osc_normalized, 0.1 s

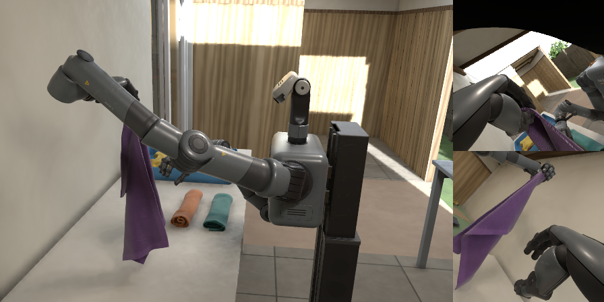R 492 -87 1060, 45 54 -71, 46 54 70, 50, tips 17 14 123, 27 80 125, 6 80 125, -16 80 121. L 553 150 1372, -27 -58 -77, 32 70 -64, 0, tips 18 -46 120, 25 -59 124, 6 -58 124, -13 -52 121. Base. Camera 157 1263 1605, 9 -95 -30, -99 -11 3

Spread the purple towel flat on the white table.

[0.000, 0.000, 0.000, 0.000, 0.000, 0.000, -0.04, 0.000, 0.000, 0.000, 0.000, 0.000, 0.000, 0.000, 0.000, 0.000, 0.000, 0.000, 0.000, 0.000, 0.000, 0.000, 0.000, 0.000, 0.000, 1.00, 0.000, 0.000, 0.000, 0.000, 0.000, 0.000, 0.000, 0.000, 0.000, 0.000, 0.000, 0.000, 0.000, 0.000, 0.000]
